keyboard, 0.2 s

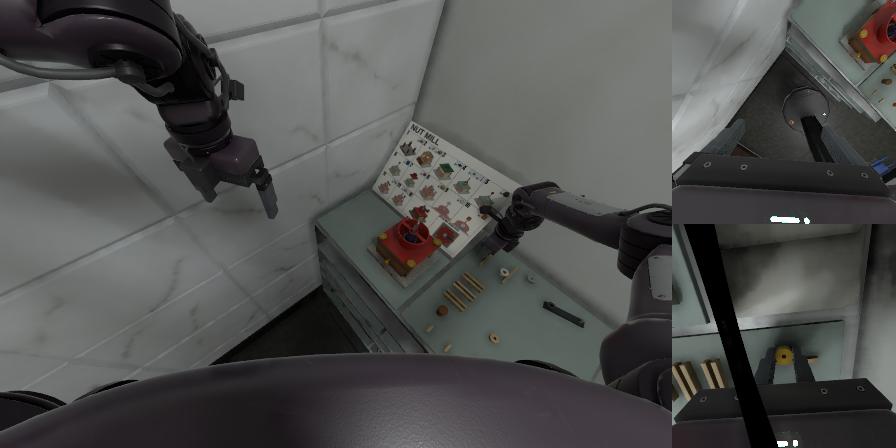R 510 712 380, 0 100 0, 80 0 59, 24. L -164 303 258, 0 100 0, 95 0 -30, 110. Base. Camera 743, 0 82 57, 100 0 0

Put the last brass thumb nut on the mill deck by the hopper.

R> r37 w1 x24
